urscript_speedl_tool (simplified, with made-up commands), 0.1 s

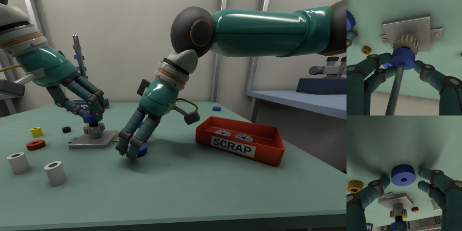R -79 144 241, -47 88 2, -23 -10 -97, 45, tips 0 -32 145, 12 30 147, -12 30 147. L -205 87 297, 25 87 42, -96 15 24, 29, tips 0 23 145, 12 -27 147, -12 -18 145. Base. Head -19 18. Camera 164, 0 30 95, 100 0 0

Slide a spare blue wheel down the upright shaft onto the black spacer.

right: speedl(in_tool([0.000, 0.000, 0.000, 0.00, 0.00, 0.00]), a=5)
right: rq_move(163)
right: set_thumb([0.000, 0.000, 0.000])
right: set_index([0.000, 0.000, 0.000])
right: set_middle([0.000, 0.000, 0.000])
left: speedl(in_tool([0.000, 0.000, 0.000, 0.00, 0.00, 0.00]), a=5)
left: rq_move(190)
left: set_thumb([0.000, 0.020, 0.001])
left: set_index([0.000, -0.015, 0.001])
left: set_middle([0.000, -0.017, 0.001])
set_base([0.000, 0.000, 0.00])
set_head([0.00, 0.00])
